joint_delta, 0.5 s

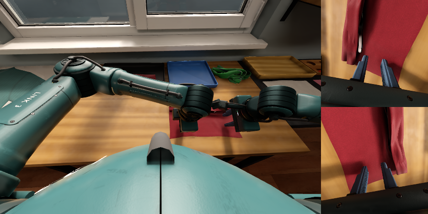R joints 78 76 -94 140 -123 74 -23, 361 -265 29, 36 0 -93, 93 3 36, 30. L joints 81 0 -94 107 61 -95 19, 357 -84 31, 35 0 -94, -94 -3 -35, 30. Torso joints 311. Base. Head 0 52. Camera 105 0 432, 62 0 -78, 0 -100 0

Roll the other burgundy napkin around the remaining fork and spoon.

R526486522476641559455500 L486507547483589491467500 B500500500 E500500
